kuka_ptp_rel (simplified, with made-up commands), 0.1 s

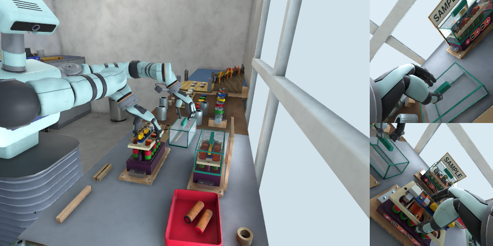R joints 109 42 -77 103 -148 102 -125, 549 -2 107, 0 -1 -100, 100 0 0, 65, tips 13 2 105, 20 81 107, 5 79 105. L joints 90 67 -62 97 91 -85 78, 634 225 105, 0 0 -100, -100 1 0, 26, tips 13 -20 105, 20 -59 105, 6 -58 106. Torso joints 161. Base. Camera 785 -607 426, -16 91 -38, 98 19 5

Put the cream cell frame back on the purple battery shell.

R: PTP_REL {A1 0.29, A2 -0.10, A3 -0.54, A4 -0.24, A5 0.40, A6 -0.59, A7 0.38}
R: GRIP(50.0)
L: PTP_REL {A1 -0.05, A2 0.01, A3 0.01, A4 -0.03, A5 -0.02, A6 0.07, A7 -0.07}
L: GRIP(26.5)
